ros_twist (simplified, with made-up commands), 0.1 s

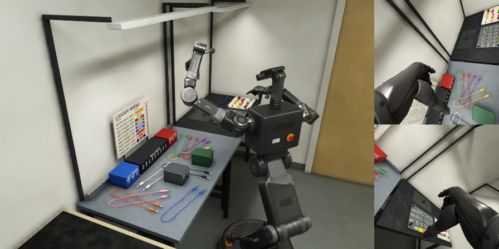R 508 -227 1168, 55 2 -83, 71 50 49, 72, tips 15 -12 123, 15 105 124, 6 44 75, -10 40 66, -21 39 60. L 464 292 1417, 0 0 -100, -100 0 0, 71, tips 15 12 123, 15 -104 124, 6 -44 75, -10 -40 66, -22 -39 60. Base. Camera -1244 1079 1947, 83 -36 -43, -40 -92 -1

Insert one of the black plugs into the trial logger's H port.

right_twist: {linear: {x: -0.096, y: -0.020, z: -0.196}, angular: {x: 0.09, y: 0.92, z: -0.29}}
right_gripper: {position: 0.072}
right_thumb: {thumb_x: 0.000, thumb_y: 0.000, thumb_z: 0.000}
right_index: {index_x: 0.000, index_y: 0.000, index_z: 0.000}
right_middle: {middle_x: 0.000, middle_y: 0.000, middle_z: 0.000}
right_ring: {ring_x: 0.000, ring_y: 0.000, ring_z: 0.000}
right_little: {little_x: 0.000, little_y: 0.000, little_z: 0.000}
left_twist: {linear: {x: 0.000, y: 0.000, z: 0.000}, angular: {x: 0.00, y: 0.00, z: 0.00}}
left_gripper: {position: 0.071}
left_thumb: {thumb_x: 0.000, thumb_y: 0.000, thumb_z: 0.000}
left_index: {index_x: 0.000, index_y: 0.000, index_z: 0.000}
left_middle: {middle_x: 0.000, middle_y: 0.000, middle_z: 0.000}
left_ring: {ring_x: 0.000, ring_y: 0.000, ring_z: 0.000}
left_little: {little_x: 0.000, little_y: 0.000, little_z: 0.000}
cmd_vel: {linear: {x: 0.000, y: 0.000}, angular: {z: 0.00}}
